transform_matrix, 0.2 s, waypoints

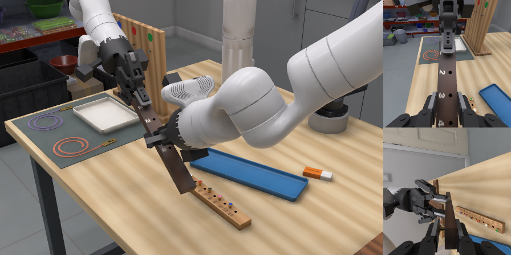R 524 -23 198, 1 88 -48, -1 -48 -88, 23. L 525 75 163, 0 -84 -54, -100 -1 0, 29. Camera 867 750 592, -45 -75 -48, -86 52 -1
right matrix: 1.000 -0.005 0.006 0.524 -0.008 -0.480 0.877 -0.023 -0.002 -0.877 -0.480 0.198; gripper: 0.023
left matrix: 0.004 -1.000 0.004 0.525 -0.538 -0.005 -0.843 0.075 0.843 0.001 -0.538 0.163; gripper: 0.029

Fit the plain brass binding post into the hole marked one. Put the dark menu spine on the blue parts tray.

right matrix: 1.000 0.001 0.000 0.522 0.000 -0.480 0.877 -0.021 0.001 -0.877 -0.480 0.198; gripper: 0.057
left matrix: 0.003 -1.000 0.005 0.525 -0.545 -0.006 -0.839 0.073 0.839 0.000 -0.545 0.164; gripper: 0.000
